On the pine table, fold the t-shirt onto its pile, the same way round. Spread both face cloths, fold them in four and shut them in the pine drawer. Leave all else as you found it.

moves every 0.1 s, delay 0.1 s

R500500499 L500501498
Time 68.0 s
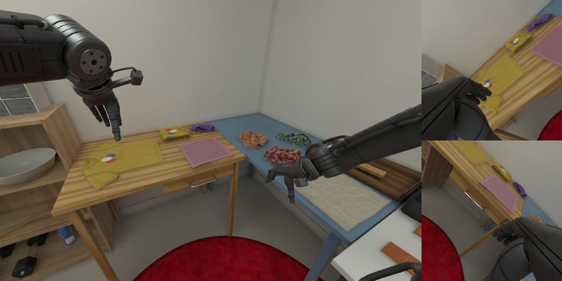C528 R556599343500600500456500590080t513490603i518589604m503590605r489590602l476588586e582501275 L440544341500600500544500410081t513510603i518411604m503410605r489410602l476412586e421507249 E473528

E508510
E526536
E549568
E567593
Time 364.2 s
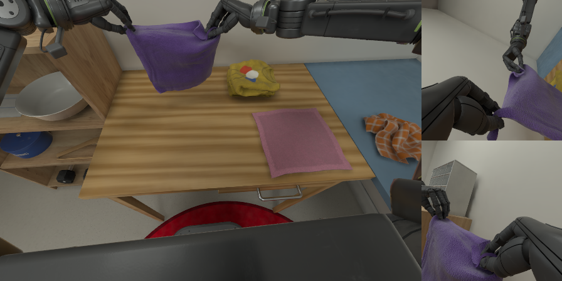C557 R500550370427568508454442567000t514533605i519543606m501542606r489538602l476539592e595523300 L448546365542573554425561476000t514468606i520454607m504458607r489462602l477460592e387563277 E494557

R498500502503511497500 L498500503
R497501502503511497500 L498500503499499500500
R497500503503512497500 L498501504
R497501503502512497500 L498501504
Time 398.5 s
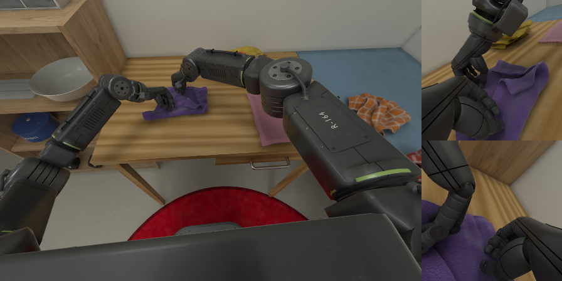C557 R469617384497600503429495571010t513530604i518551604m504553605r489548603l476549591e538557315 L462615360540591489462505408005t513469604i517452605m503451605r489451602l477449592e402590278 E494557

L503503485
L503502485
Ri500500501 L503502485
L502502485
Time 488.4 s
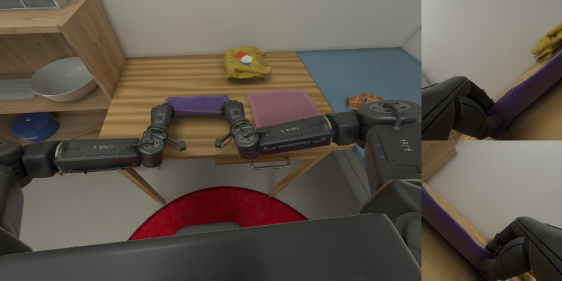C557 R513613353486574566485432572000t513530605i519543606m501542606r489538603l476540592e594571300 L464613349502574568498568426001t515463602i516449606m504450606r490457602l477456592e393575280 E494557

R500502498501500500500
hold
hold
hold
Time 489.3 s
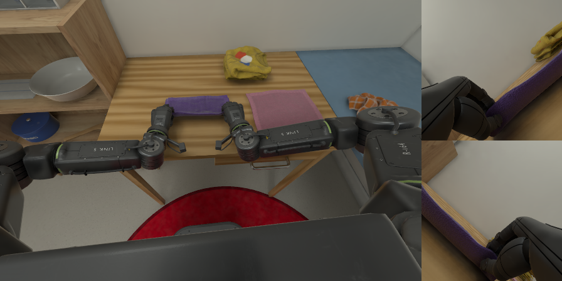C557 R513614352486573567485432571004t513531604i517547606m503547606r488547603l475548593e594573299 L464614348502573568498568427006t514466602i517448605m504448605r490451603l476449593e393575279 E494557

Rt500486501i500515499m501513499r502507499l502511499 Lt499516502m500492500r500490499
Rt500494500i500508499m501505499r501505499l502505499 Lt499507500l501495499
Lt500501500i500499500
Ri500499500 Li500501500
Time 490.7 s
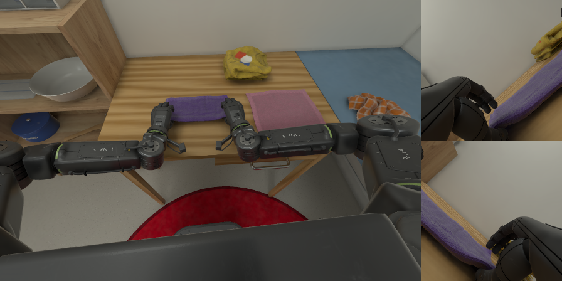C557 R514613352486573567485432572032t513516604i517561605m504562605r490562602l477564592e596577297 L464613348502573568498568427032t513483605i518439606m504438605r490438602l477436591e393575279 E494557

hold
L500500498
hold
hold
hold
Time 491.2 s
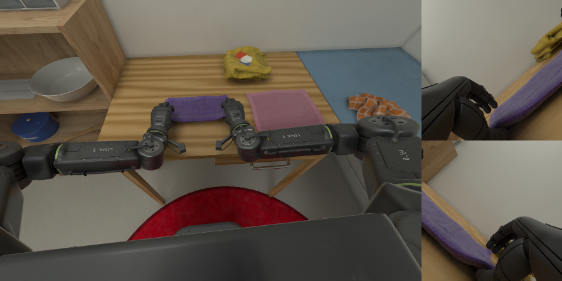C557 R513613352486573567485432571032t513516604i517561605m504562605r490562602l477564592e596577296 L464613348502573568498568427032t513483605i518439606m504438605r490438602l477436591e393575279 E494557

hold
R500499495t500494500i500507500m500506500r500506500l500506500e502505496 L501499496t500505500i500495500m500496500r500495500l500496500
R501497491t500489500i500512500m500511500r500511500l500510500e504506494 L501497491t500511500i500489500m500490500r500489500l500490500e497504495
R501493485l500508500e506509490 L502493485t500513500i500486500m500487500r500487500l500489500e494507491
R502490482e507509489 L502490481501501501500t500510500r500490500e493510487
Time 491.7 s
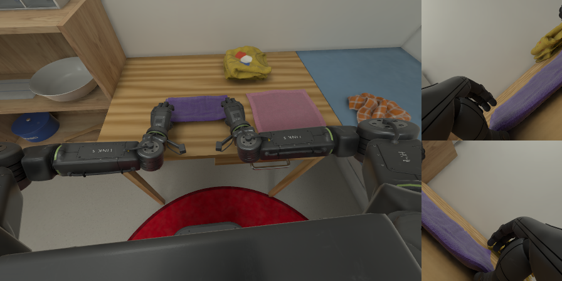C557 R514613350486573567485432571046t513510604i517569605m504569605r490570602l477571592e596578295 L464613346502573568498568427045t513489605i518432606m504432605r490431602l477429592e393576279 E494557

R502487482500500500500l500502500e508509488 L502487483500501500500e493509486
R503485484499500500500e508508488 L502485487499502500500e493507487
R505483488498500500500l500502500e509503489 L501482493497505500500l500499500e491500489
R507482492496499499500e511496492 L502481497494508501500e488489493
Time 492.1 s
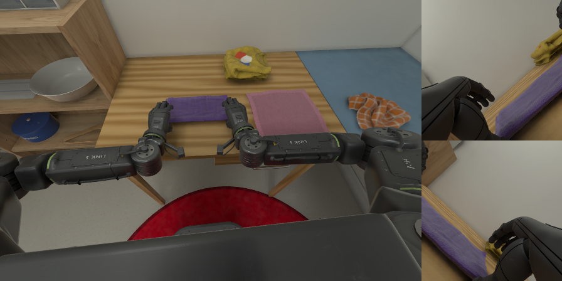C557 R514608345486574566485432572054t513506604i517573605m504573605r490573602l477575592e599581292 L465608341503574567497567426060t513497605i518424606m504425605r490424602l477424591e391579275 E494557

R510481495494499499500 L502480500491512502500l500498500
R513481497493498498500 L503479501488516503500
R516482498492498498500 L503481501487518503500
R517484499492498498500 L504482501487519503500
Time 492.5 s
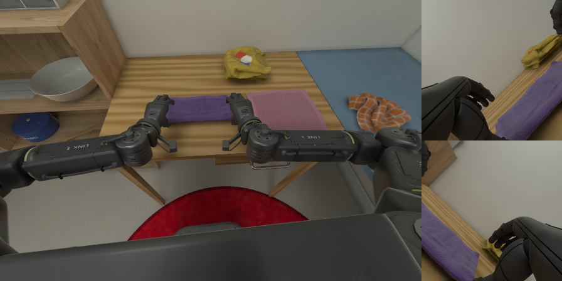C557 R518602343486578561483438576055t513505604i517573605m504573605r490573602l477574592e603579289 L466602341510581558485559421060t513497605i518424606m504424605r490424602l477424591e387574272 E494557

R517485500493498499500 L505487501488518503500
R517487501494499499500 L506490502490517503500
R517489501495499499500 L506493503491517503500
R517491501496499499500 L507495505492516503500
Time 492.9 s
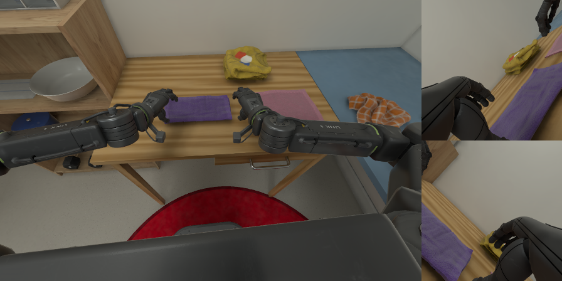C557 R523597343486583554480444581055t513505604i517573605m504573605r490573602l477574592e608572287 L468598341517588544466547419060t513497605i518424606m504424605r490424602l477424591e384564272 E494557

R518491501496498499500 L508495507492516503500
R519492501496498499500 L509496509493516504500
R519492501496498499500 L510496511493517504500
R520493501496498499500 L510497512493517505500
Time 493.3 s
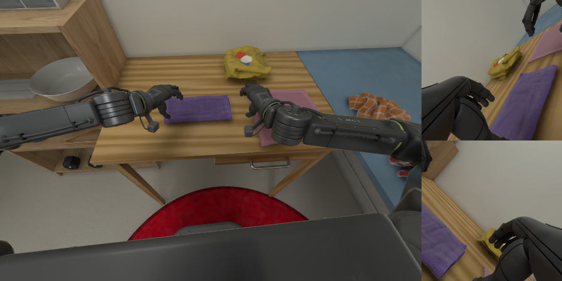C557 R528595344486585550478448582055t513505604i517573605m504573605r490573602l477574592e613567282 L470597343520592534451539422060t513497605i518424606m504424605r490424602l477424591e384557274 E494557

R520494502497499499500 L511497513494517505500
R521494502497499499500 L511498514494517505500e520462522
R521495502497499499500e512484484 L511498515495517505500
R522495502497499499500 L511498515495517505500
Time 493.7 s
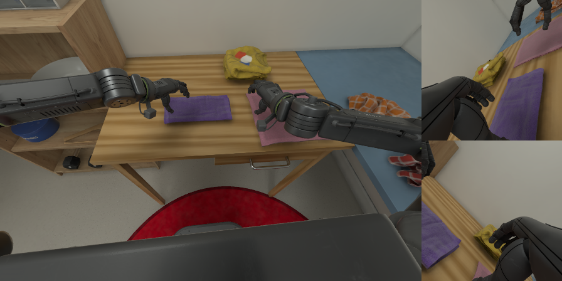C557 R536592345487588546476452584055t513505604i517573605m504573605r490573602l477574592e618562277 L474596348520596521433529432060t513497605i518424606m504424605r490424602l477424591e388548280 E494557

R522495502497499499500 L511497515496516505500
R522495501497499499500 L512498514496516505500
R522496502496500499500 L512499512496517505500
R523496502496500499500 L512501510496517505500
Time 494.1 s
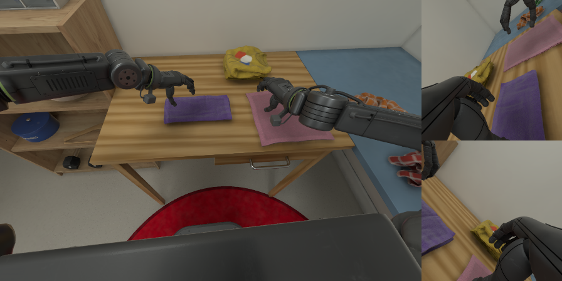C557 R543590345487589543475455586055t513505604i517573605m504573605r490573602l477574592e621558271 L478595353517598513420521444060t513497605i518424606m504424605r490424602l477424591e395540287 E494557

R523496502496500499500 L512502510497517505500
R524496502497500499500 L512503510498517506500
R524496503497500499500 L513505510498518506500
R524497504497500499500 L513506509498518506500
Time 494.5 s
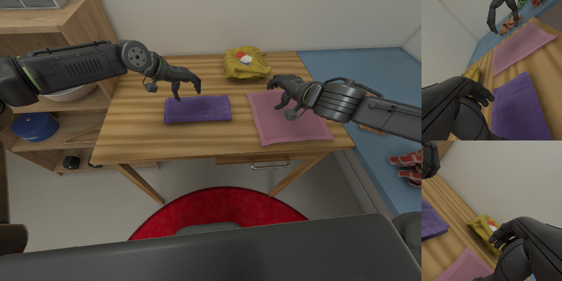C557 R550589346488591539474459588055t513505604i517573605m504573605r490573602l477574592e624555265 L481595356513599507410515458060t513497605i518424606m504424605r490424602l477424591e402545293 E494557

R524497504497500499500 L513507509498517506500
R524498504497500498500e503495492 L512508509498517506500e532505517
R523498503497500499500e503494489 L511508508499515505500
R520498502497500499500 L510507507499513505500
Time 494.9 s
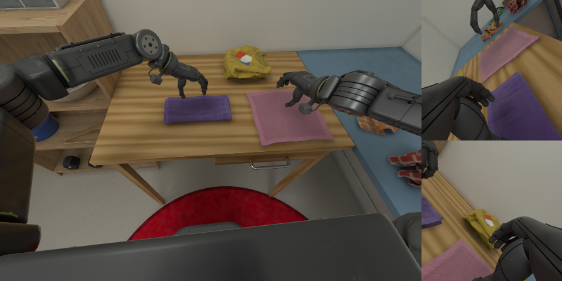C557 R559588348489593535474463589055t513505604i517573605m504573605r490573602l477574592e625552260 L486598359506600502402507479060t513497605i518424606m504424605r490424602l477424591e411548299 E494557

R516498502 L507506505500510504500
R511499501 L505505503500508503500
L503503502
R503500500
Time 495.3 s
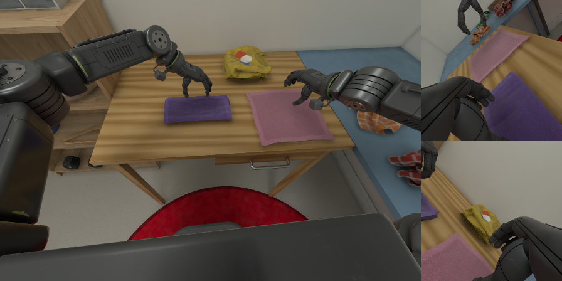C557 R564587348489594533473465590055t513505604i517573605m504573605r490573602l477574592e626551257 L488600361502600501400502491060t513497605i518424606m504424605r490424602l477424591e419550302 E494557

hold
L499501499
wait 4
R498501499
hold
hold
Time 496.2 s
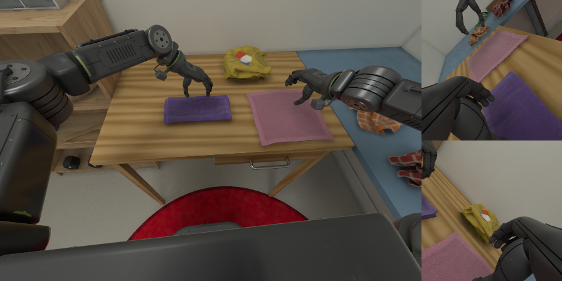C557 R565587349490594533473465590055t513505604i517573605m504573605r490573602l477574592e626551257 L488600362502600501400502492060t513497605i518424606m504424605r490424602l477424591e421550303 E494557

hold
L499503498t500503500i500498500m500497500r500497500l500496499
L499505498
L499509497500501500500m500498500r500498500
L499513497
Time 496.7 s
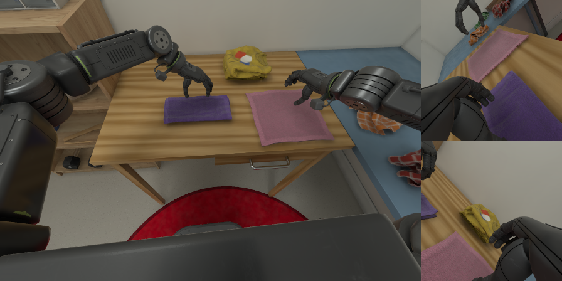C557 R564587349490594533473465590055t513505604i517573605m504573605r490573602l477574592e626551257 L488600362502600501400502492064t513499605i518423606m504422605r489422602l477422590e420550302 E494557

L499517496
L498520495500501500500
L498522495
L498522495500501500500
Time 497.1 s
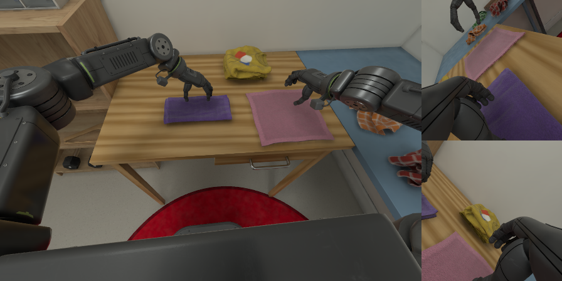C557 R564587349490594533473465590055t513505604i517573605m504573605r490573602l477574592e626551257 L488605361502600501400502493065t513500605i518422606m504422605r489421602l477420590e420553302 E494557

L499520495500501500500
L499517495
L499513496500501500500
L499510497
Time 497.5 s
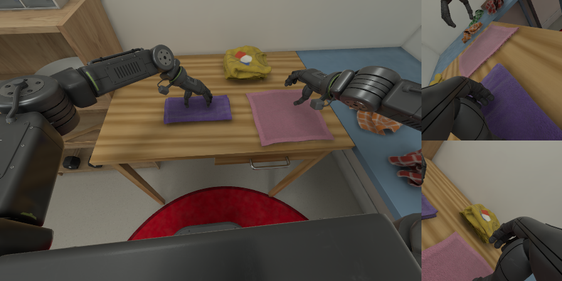C557 R565587349490594533473465590055t513505604i517573605m504573605r490573602l477574592e626551257 L488612360502600500400502494065t513500605i518422606m504422605r489421602l477420590e420557302 E494557

L499507498
hold
hold
hold
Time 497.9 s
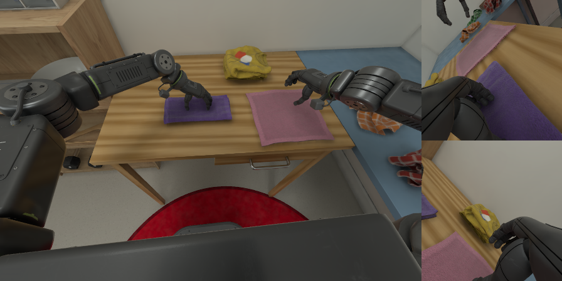C557 R565587349490594533473465590055t513505604i517573605m504573605r490573602l477574592e626551257 L488614359502600500400502494065t513500605i518422606m504422605r489421602l477420590e420558302 E494557

hold
L499502499
L499503499
L499505499
L499505499
L499506499t500497500i500501500m500501500r500504500l500504502
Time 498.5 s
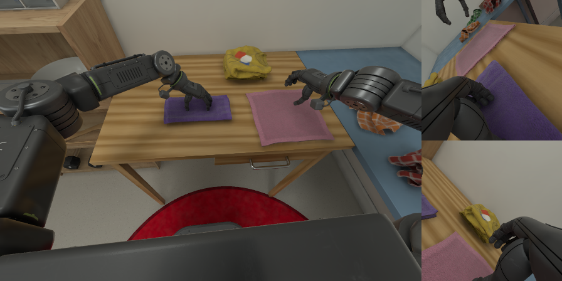C557 R565587349490594533473465590055t513505604i517573605m504573605r490573602l477574592e626551257 L488615359502600500400502494065t513500605i518422606m504422605r489421602l477420590e420559302 E494557

L499506499t500491501i500504500m500503500r500505500l500505502
L499506499t501485500i499507500m500505500r500505500
Lt501487500r500503500
Lt501492500i500503500r500503500l500502500
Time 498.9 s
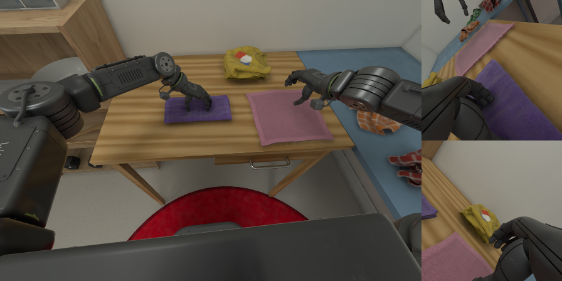C557 R564587349490594533473465590055t513505604i517573605m504573605r490573602l477574592e626551257 L488616359502600500400502494059t512496605i518425606m504424605r490426602l477425592e420560302 E494557

Li500503500m500504500r500505500l500505500
Lt500498500r500505500l500505500
Lt500499500i500502500r500504500
Lr500503500l500502500
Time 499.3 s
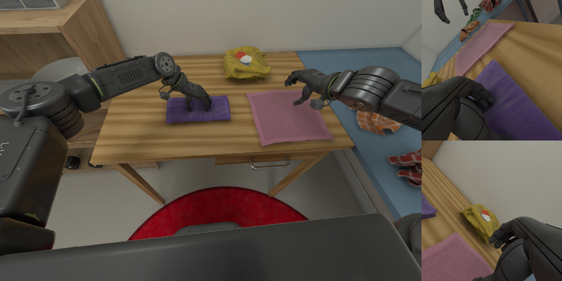C557 R565588349490594533473465590055t513505604i517573605m504573605r490573602l477574592e626551258 L488616359502600500400502494052t513492605i517428606m504427605r490431602l477430592e420560302 E494557

Lt500500499
hold
Lr500501500
L499504499t500493500i500505500m500504500r500502500l500501500
Lt501485499i500509499m500506499l500502500
Lt501476497i500514499m500509499
